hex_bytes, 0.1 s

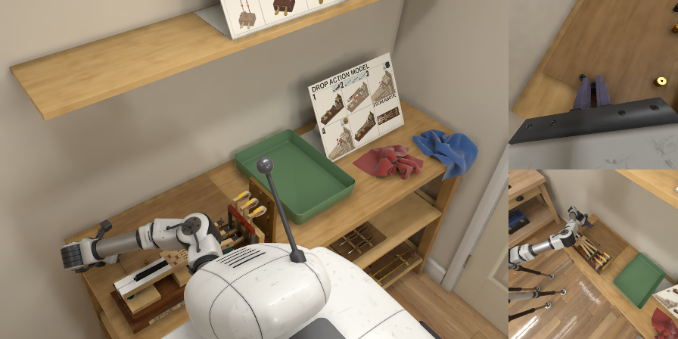R -410 1219 947, 24 70 68, 95 -1 -33, 11. Base. Camera 2093, 1 68 73, 100 -1 0

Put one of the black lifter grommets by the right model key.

8258037D4800800800EE2800800800
